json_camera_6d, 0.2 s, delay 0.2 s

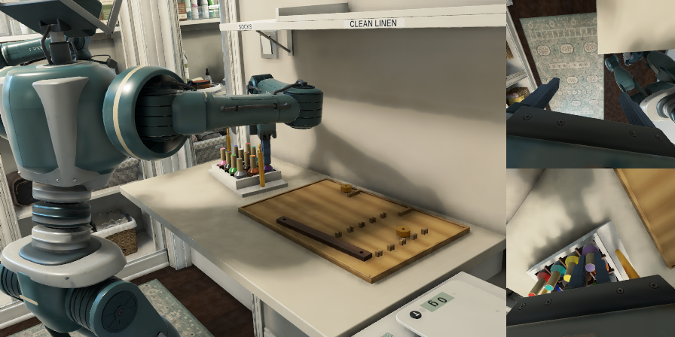R 38 -29 1367, 6 94 33, 14 32 -94, 15. L -474 -163 1391, 7 95 32, 30 28 -91, 110. Base. Camera 483, -8 -95 -32
{"right": {"position": [0.038, -0.029, 1.367], "rotation": [0.989, -0.104, 0.107, 0.135, 0.321, -0.937], "gripper": 0.015}, "left": {"position": [-0.474, -0.163, 1.391], "rotation": [0.950, -0.165, 0.266, 0.304, 0.282, -0.910], "gripper": 0.110}, "base": [0.000, 0.000, 0.000]}

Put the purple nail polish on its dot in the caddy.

{"right": {"position": [0.038, -0.029, 1.367], "rotation": [0.989, -0.103, 0.108, 0.136, 0.322, -0.937], "gripper": 0.030}, "left": {"position": [-0.474, -0.163, 1.391], "rotation": [0.950, -0.165, 0.266, 0.304, 0.282, -0.910], "gripper": 0.110}, "base": [0.000, 0.000, 0.000]}
